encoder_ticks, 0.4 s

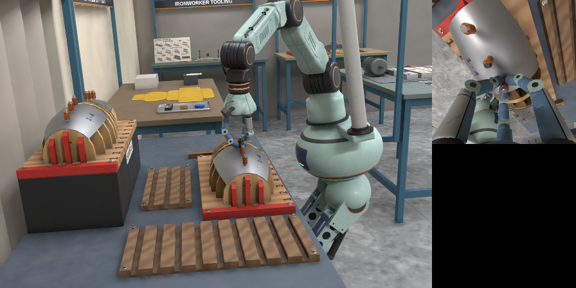R joints -53 37 71 -9 70 117, 352 461 156, 0 -6 -100, 49 -87 5, 7, tips 0 -9 146, 10 6 145, -12 6 145. Torso joints 262. Base. Camera 505 1695 517, -6 -96 -28, -100 8 -5
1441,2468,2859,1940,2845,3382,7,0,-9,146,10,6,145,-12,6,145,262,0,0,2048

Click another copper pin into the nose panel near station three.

1440,2463,2859,1940,2848,3382,20,0,-19,146,18,10,146,-20,11,146,262,0,0,2048
